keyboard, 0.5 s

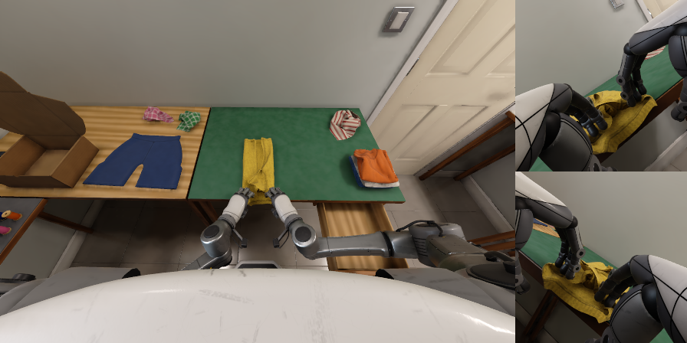R 56 691 300, -25 86 45, -26 -51 82, 50, tips 13 18 134, 25 84 135, 6 84 135, -11 84 131. L -40 692 299, 25 86 45, -26 51 -82, 50, tips 13 -18 134, 25 -84 135, 6 -84 136, -11 -84 131. Base. Head 0 56. Camera 1496, 0 83 56, 100 0 0

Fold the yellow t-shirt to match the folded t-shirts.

R> a4 r3 w11 x14 thumb 2 7 0 index 0 -8 0 middle 0 -8 0 ring 0 -8 0 L> d3 r4 w10 i1 x15 thumb 2 -7 0 index 0 8 0 middle 0 10 0 ring 0 8 0
